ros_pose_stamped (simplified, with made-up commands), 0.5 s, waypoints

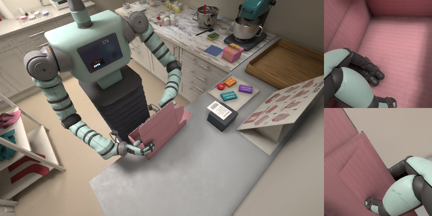R 459 -53 1034, 4 98 -18, 99 -2 12, 5, tips 13 30 102, 18 47 104, 4 48 103. L 384 43 922, -43 -2 -90, -76 55 35, 31, tips 12 -17 105, 17 -62 105, 4 -60 104. Base. Camera 748 -173 1676, -50 35 -79, 64 76 -7
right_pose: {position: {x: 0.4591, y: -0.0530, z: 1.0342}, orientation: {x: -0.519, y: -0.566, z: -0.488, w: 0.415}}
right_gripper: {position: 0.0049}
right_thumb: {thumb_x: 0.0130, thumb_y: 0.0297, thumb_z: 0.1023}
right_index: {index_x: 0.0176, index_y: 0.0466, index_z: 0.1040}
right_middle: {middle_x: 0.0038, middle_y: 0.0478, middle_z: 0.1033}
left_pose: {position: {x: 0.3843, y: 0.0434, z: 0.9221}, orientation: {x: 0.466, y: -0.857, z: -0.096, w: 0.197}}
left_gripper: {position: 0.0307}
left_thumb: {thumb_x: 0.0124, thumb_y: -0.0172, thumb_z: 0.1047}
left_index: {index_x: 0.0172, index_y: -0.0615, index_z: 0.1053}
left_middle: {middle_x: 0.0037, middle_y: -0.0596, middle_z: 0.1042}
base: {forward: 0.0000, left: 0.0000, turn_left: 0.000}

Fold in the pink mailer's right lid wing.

right_pose: {position: {x: 0.4586, y: -0.0919, z: 1.0344}, orientation: {x: -0.519, y: -0.566, z: -0.488, w: 0.415}}
right_gripper: {position: 0.0114}
right_thumb: {thumb_x: 0.0133, thumb_y: 0.0269, thumb_z: 0.1021}
right_index: {index_x: 0.0177, index_y: 0.0495, index_z: 0.1040}
right_middle: {middle_x: 0.0037, middle_y: 0.0513, middle_z: 0.1033}
left_pose: {position: {x: 0.3835, y: 0.0449, z: 0.9133}, orientation: {x: 0.465, y: -0.856, z: -0.103, w: 0.202}}
left_gripper: {position: 0.0451}
left_thumb: {thumb_x: 0.0130, thumb_y: -0.0180, thumb_z: 0.1039}
left_index: {index_x: 0.0170, index_y: -0.0619, index_z: 0.1053}
left_middle: {middle_x: 0.0016, middle_y: -0.0880, middle_z: 0.1072}
